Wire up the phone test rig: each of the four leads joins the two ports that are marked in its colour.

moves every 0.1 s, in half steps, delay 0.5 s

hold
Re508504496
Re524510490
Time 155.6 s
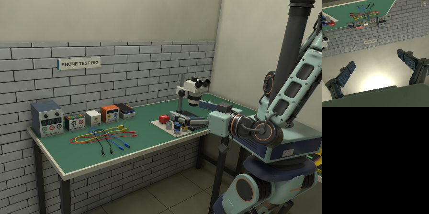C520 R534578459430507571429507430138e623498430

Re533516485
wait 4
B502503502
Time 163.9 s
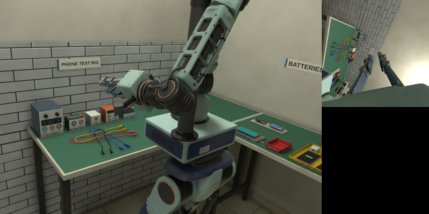C520 R474560439433517572445424466021e554484440

R577542472508474481500e507498507
R584540476510472483500e507496507
R588536480510470483500e507496510
R592534485510470483500e507494510
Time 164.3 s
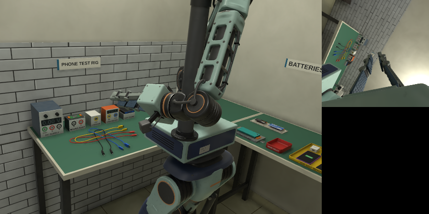C520 R486568432424521562444431454021e556484441

R595530492510468483500e506494512
R597526499510466483500e507492515
R599522507510464483500e507492515
R597518513510464483500e507492515
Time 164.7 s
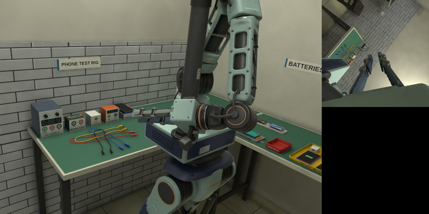C520 R504576426415527545448442437021e558484443

R596514520512464484500e506494516
R595510526511462485500e504494518
R587506533509460487500e504492518
R581502538509462487500e503490520
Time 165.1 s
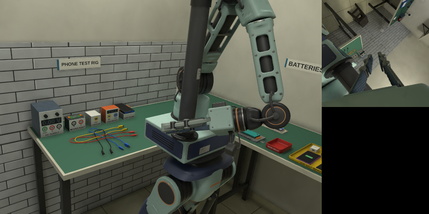C520 R525582426410536524461454420021e560482445

R576498542509462487500e502490518
R569494545508462489500e500490520
R562492547507462490500e500490520
R555492547505462489500e499492519
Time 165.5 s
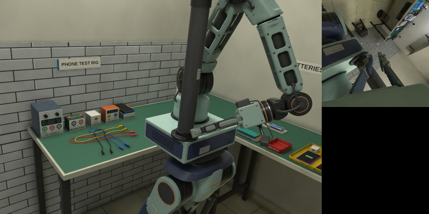C520 R545584431410544499483463409021e561481449

R548490547504464491500e497492518
R539488545505466494500e497492518
R534488545505466494500e496492516
R528488543503470492500e495492514
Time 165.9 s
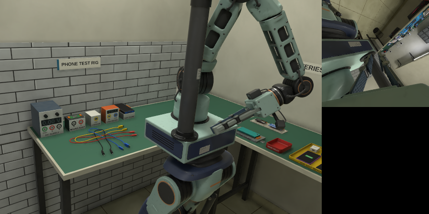C520 R561583441418552476508469405021e562479454

R524488539502472494500e495494514
R519488536501472496500e496496512
R515490533501474496500e496496509
R512492528501478496500e496496509
